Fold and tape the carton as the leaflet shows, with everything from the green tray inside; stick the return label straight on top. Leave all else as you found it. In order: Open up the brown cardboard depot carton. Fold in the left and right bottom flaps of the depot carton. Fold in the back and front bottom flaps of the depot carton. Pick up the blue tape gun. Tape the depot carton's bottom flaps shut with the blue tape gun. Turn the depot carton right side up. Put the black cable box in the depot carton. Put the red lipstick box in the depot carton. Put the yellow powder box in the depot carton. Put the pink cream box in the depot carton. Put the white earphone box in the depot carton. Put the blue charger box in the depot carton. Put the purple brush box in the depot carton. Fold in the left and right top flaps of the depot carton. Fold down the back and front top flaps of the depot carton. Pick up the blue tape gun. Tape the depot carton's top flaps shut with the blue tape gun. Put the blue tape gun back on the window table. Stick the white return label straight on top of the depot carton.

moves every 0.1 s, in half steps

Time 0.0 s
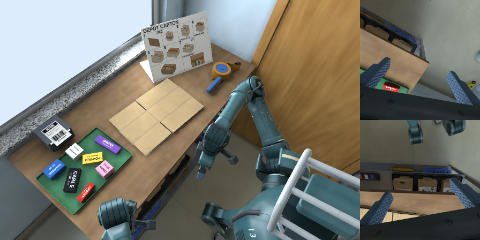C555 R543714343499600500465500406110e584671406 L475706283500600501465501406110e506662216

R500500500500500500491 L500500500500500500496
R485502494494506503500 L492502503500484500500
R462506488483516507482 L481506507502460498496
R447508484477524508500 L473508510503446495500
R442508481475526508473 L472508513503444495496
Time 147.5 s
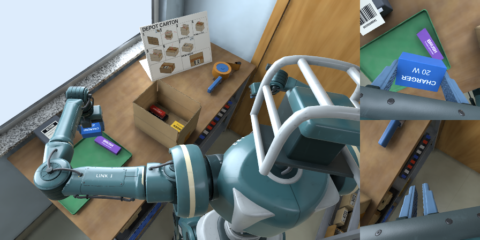C555 R602708429494591540599500515012e675670379 L432715380500600500598500517075e436655305

L592452561500546500500e505512560
L595458562500546500500e509508569
L595468562500542498500
L595480562500538498500
L595490562500536500500
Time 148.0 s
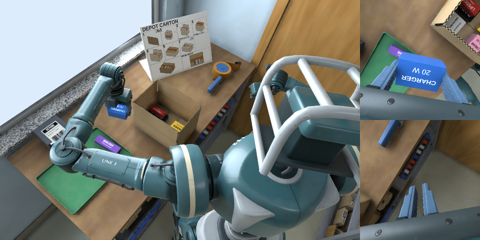C555 R602708429494591540599500515012e675670379 L458705397500600500597500476075e439659325

L595496562500536500500
L597498562500534500500
L597498562502534500500
L590500557502532500500
L554500534500520500500
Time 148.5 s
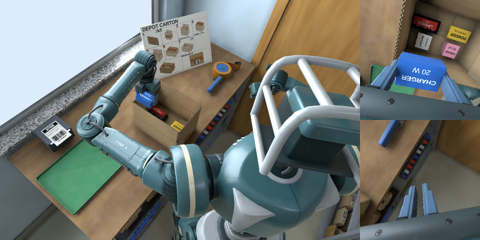C555 R602708429494591540599500515012e675670379 L484705414500600500584500445075e451662348

L516500512
hold
L498500498
L500504500
L500530500
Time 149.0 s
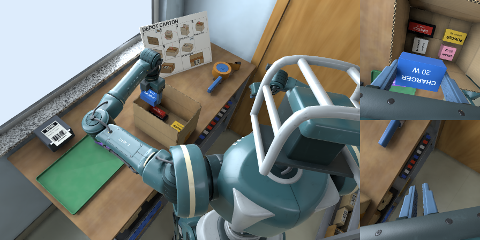C555 R602708429494591540599500515012e675670379 L486705416500600500582500443075e452662350

L500560502
L500584502
L502598502
L502602500
L500600500
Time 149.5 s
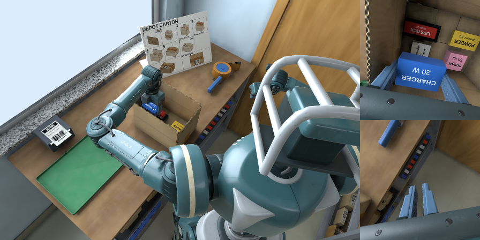C555 R602708429494591540599500515012e675670379 L486728416499600499582500443075e454671349

L500592500
L500578500502500500500
L500558500
L500538500502500500511
L502520500
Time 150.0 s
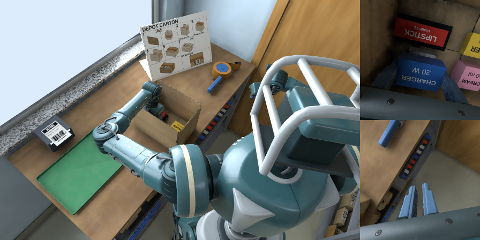C555 R602708429494591540599500515012e675670379 L486748416500600500582500443077e457679349

L500506500500500500500
hold
L500492498
L500448500
L498402500
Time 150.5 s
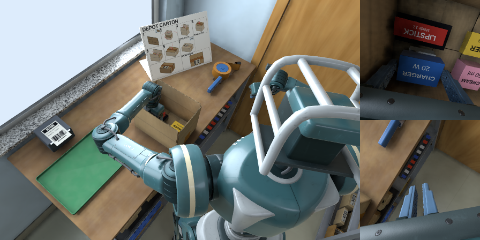C555 R602708429494591540599500515012e675670379 L486744416500600500582500443086e456677349

L500382500
L500384500
L498386500
L491394495498496500493
L468426479498478500500
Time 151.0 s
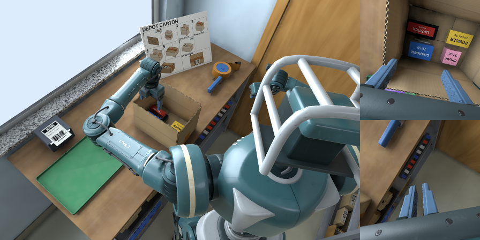C555 R602708429494591540599500515012e675670379 L486715416500600501582500443086e452665349

L442462463500458500488
L422486451500444500500
L414500445498440498493
L417510446498438498500
L421516450500438500496
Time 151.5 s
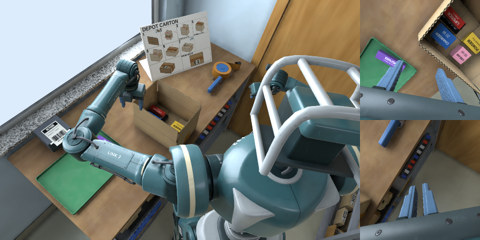C555 R602708429494591540599500515012e675670379 L465708402500600500600500492064e442662332

L428528453500438502500
L433542458500438500500
L440556463500438500500
L446568466498438500500
L450578467498438500500
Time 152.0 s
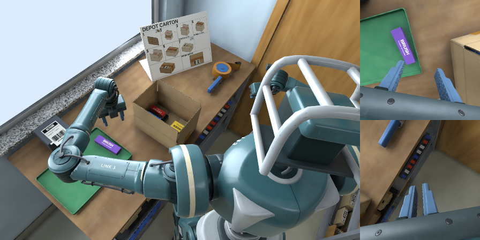C555 R602707429494591540599500515012e675670379 L447721391500600500586500550060e438661317

L453584471500438500500e496500476
L457586472500438500500
L460580474500442500500
L475548482500466502500
L491514493
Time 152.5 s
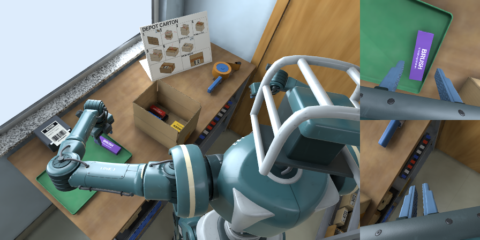C555 R602708429494591540599500515012e675670379 L436741383500600500550500586060e437663313

L500500500
L500500502500500500500
hold
L502506500
L502536500
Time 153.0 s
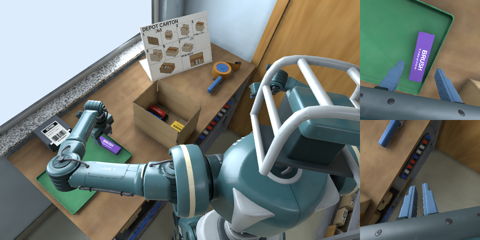C555 R602708429494591540599500515012e675670379 L436742383500600500550500587060e437663313

L502568500
L502570500
L502552500500500500468
L502526500
L500508500
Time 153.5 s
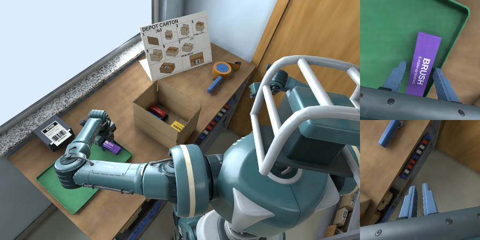C555 R602708429494591540599500515012e675670379 L437756383500600499550501587048e439669316

hold
hold
hold
L500492500
L500452500
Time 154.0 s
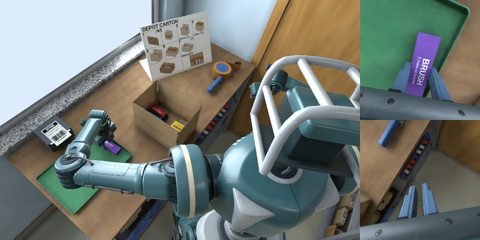C555 R602708429494591540599500515012e675670379 L437756383500600499550501587035e439669316

L502408502
L513386504
L526384510500502500500
L541382514
L551382518500504498500
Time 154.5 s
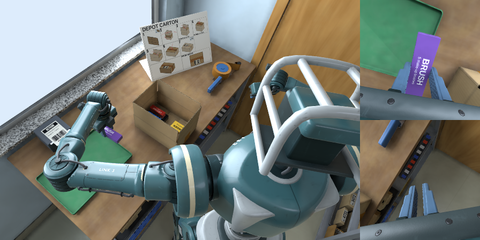C555 R602708429494591540599500515012e675670379 L442726386500600501551500586035e437660312

L560390521
L568404524498502500500
L582434530498504500500
L597462536e514504563
L607484540500502500500
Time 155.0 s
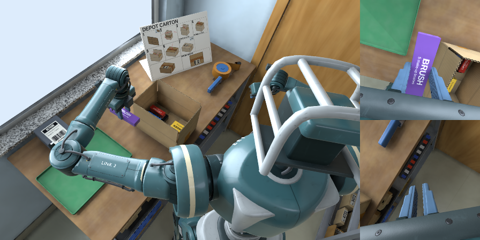C555 R602708429494591540599500515012e675670379 L463704393500600500553500585035e439659323

L616494541500502500500
L618500540500504500500
L618500542
L618500542500502498500
L616500541500502498500
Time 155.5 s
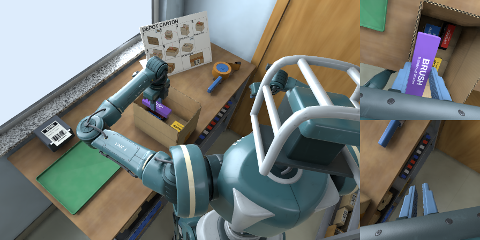C555 R602707429494591540599500515012e675670379 L496704405500600499555501583035e451664348

L616500541502504500500e567496581
L609500538502504500500e566480573
L566500522
L521500507
hold
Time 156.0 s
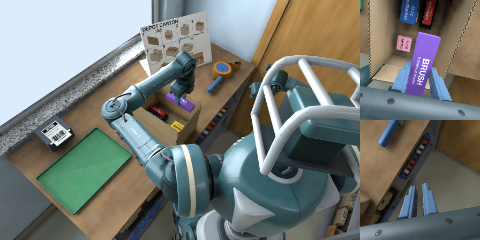C555 R602708429494591540599500515012e675670379 L518704413500600500557500582035e464662362

hold
L502530502
L505564503
L502590502
L502600500
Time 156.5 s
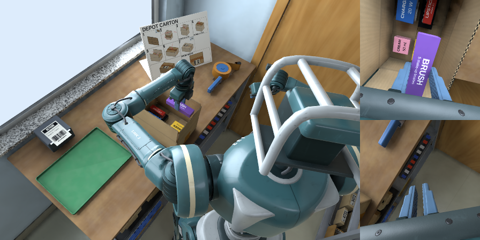C555 R602708429494591540599500515012e675670379 L518716413500600500557500582035e465668362

L502604500
L500604500
L500596500
L500584500
L500562500
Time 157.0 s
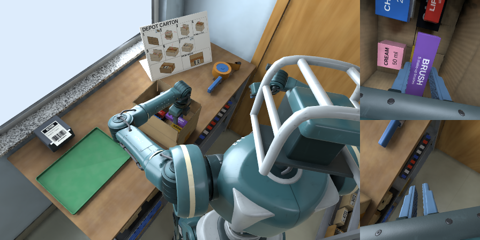C555 R602708429494591540599500515012e675670379 L518744413500600500557500582035e467679359

L500540500500500500511
L500520500
hold
hold
L500490500
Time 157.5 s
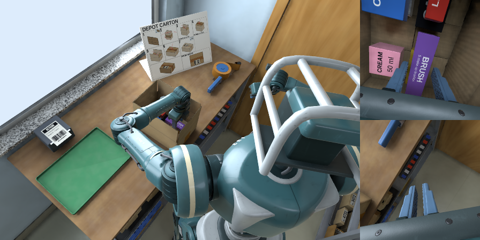C555 R602708429494591540599500515012e675670379 L518749413500600500557500582046e469682359

L500446500
L500398500
L498378500
L500378500
R500500498 L500380500500502500500
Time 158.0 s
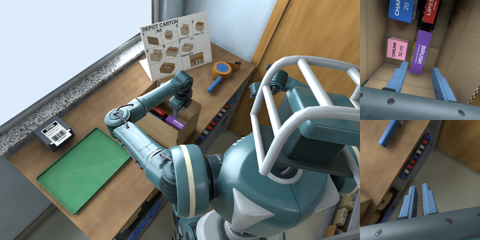C555 R602708429494591540599500515012e675670379 L518724413500600500557500582046e465672361

R495496495 L500390502500508500505
R483484484498500500500 L506422511501526504500
R471472472496500499500 L515458520499544506507
R464466465494500499500 L518478526499556506500
R462464463494498499500 L516484526501560506505
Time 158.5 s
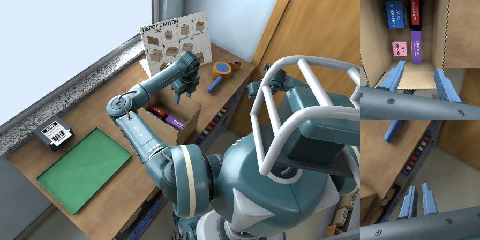C555 R598703424495592538599500515012e671669382 L520705416497600501576502565057e469662366

R462464461494498499500 L516486528503560506500
R462464461e471478525 L518486527503560506505
R462466461496500501500e472454527 L518486527501560506500
R462468461494500501500e473448524 L518486527501562506506
R462476463494500499500e471454523 L518484527503562506500
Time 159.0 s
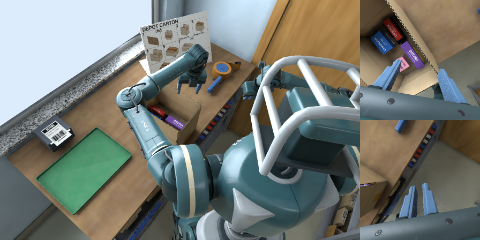C555 R587693412495594533599500516012e663661389 L526701424493600505600507507073e476657371

R462484461494498499500e469456521 L518484527503560506505
R462490461494498499500e469466519 L520486527501560506500
R462490463494500501500e462466516 L520484527501560506506e522480511
R462492461494500501500e462472518 L518484527503560506500e520478509
R461492459494498499500 L518486527503562506505
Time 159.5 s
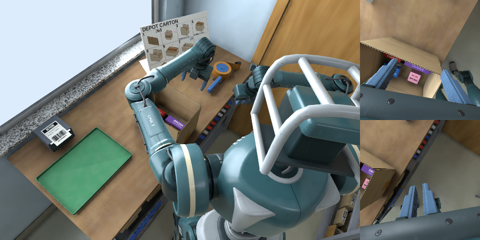C555 R577690403495596529599500516012e653651394 L531697431492599510589512456084e482652375

R462494461494498499500e459470512 L520488527501562506500
R462492463e463458510 L521484529501560506505
R464492461496500501500e459470508 L520484527503560506500
R462492461494498499500 L520484525503562506506
R462492461494498499500 L520484527503562506500
